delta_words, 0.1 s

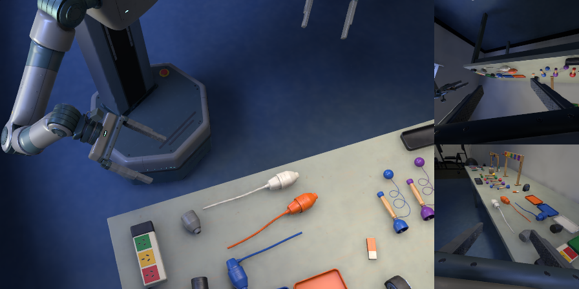R -216 1207 650, 85 49 -19, -23 2 -97, 119. L 290 1177 1080, -27 44 -86, 95 25 -17, 119. Camera 1385, -3 87 50, 100 4 0

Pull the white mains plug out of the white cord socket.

R right 39 down 7 near 4 ccw 4 tipleft 1 close 4 L left 15 down 8 near 48 cw 6 tipright 9 close 4
